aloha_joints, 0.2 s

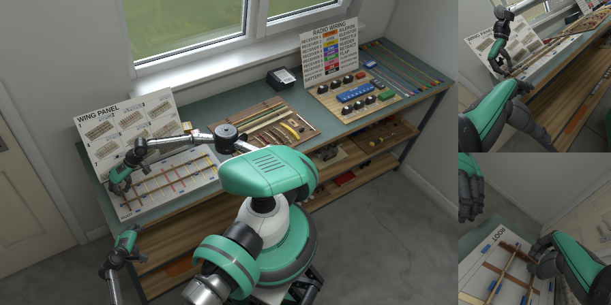R joints 92 10 -85 56 99 -52 -24, 627 83 909, 1 6 -100, 43 90 5, 12, tips 15 33 125, 24 60 125, 6 60 125, -10 40 66, -22 40 59. L joints 48 85 -58 118 124 -36 -42, 423 206 873, -4 -36 -93, -62 74 -26, 96, tips 15 12 123, 21 -106 124, 4 -106 125, -13 -107 122, -28 -104 102. Torso joints 221. Base. Camera -156 567 2106, 34 -57 -75, -84 -55 4
[0.845, 1.488, -1.010, 2.062, 2.169, -0.629, -0.741, 1.00, 0.015, 0.012, 0.123, 0.021, -0.106, 0.124, 0.004, -0.106, 0.125, -0.013, -0.107, 0.122, -0.028, -0.104, 0.102, 1.608, 0.178, -1.491, 0.981, 1.727, -0.909, -0.420, 0.13, 0.015, 0.033, 0.125, 0.024, 0.060, 0.125, 0.006, 0.060, 0.125, -0.010, 0.040, 0.066, -0.022, 0.040, 0.059, 0.221, 0.000, 0.000, 0.000]

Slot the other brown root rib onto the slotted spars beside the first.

[0.845, 1.486, -1.012, 2.062, 2.166, -0.628, -0.739, 1.00, 0.015, 0.012, 0.123, 0.021, -0.106, 0.124, 0.004, -0.106, 0.125, -0.013, -0.107, 0.122, -0.028, -0.104, 0.102, 1.650, 0.275, -1.501, 1.111, 1.740, -0.927, -0.368, 0.13, 0.015, 0.033, 0.125, 0.024, 0.060, 0.125, 0.006, 0.060, 0.125, -0.010, 0.040, 0.065, -0.021, 0.040, 0.059, 0.222, 0.000, 0.000, 0.000]
